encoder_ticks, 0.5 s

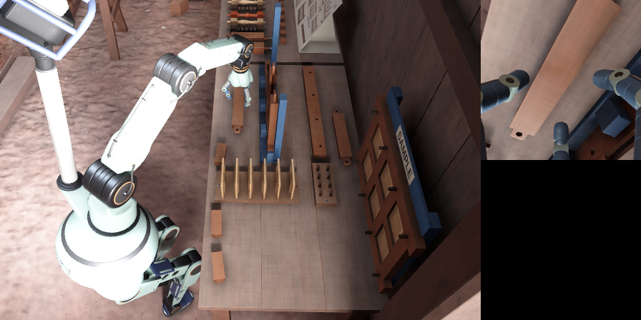R joints -14 41 63 -3 64 57, 593 153 67, 1 0 -100, 75 -66 0, 73, tips 0 -44 146, 39 23 147, -38 23 146. Torso joints 164. Base. Camera -173 -777 1289, 37 45 -81, 77 -63 0
1886,2515,2769,2015,2778,2695,73,0,-44,146,39,23,147,-38,23,146,164,0,0,2048

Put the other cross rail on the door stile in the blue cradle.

1892,2547,2799,2011,2722,2688,74,0,-44,146,39,23,147,-39,23,146,164,0,0,2048
